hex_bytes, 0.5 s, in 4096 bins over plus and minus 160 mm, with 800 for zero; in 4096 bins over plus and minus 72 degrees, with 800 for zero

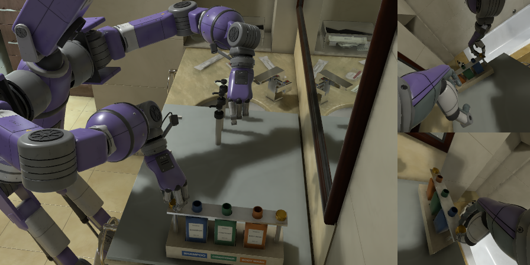R -62 739 701, 0 100 -1, 55 -1 -84, 21, tips 15 27 124, 24 63 126, 6 64 126, -10 43 55. L 95 644 921, 0 100 1, 9 -1 100, 32, tips 16 -15 109, 16 -79 109, 6 -44 74, -10 -40 66. Base. Camera 921, 0 60 80, 100 0 0

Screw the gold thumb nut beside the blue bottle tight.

7FB7F68078087F91EBA1A7FF7A98017FE8637FF8008677F68007F284A800800800800800800AA3800800800800800800800800800800800800800800800
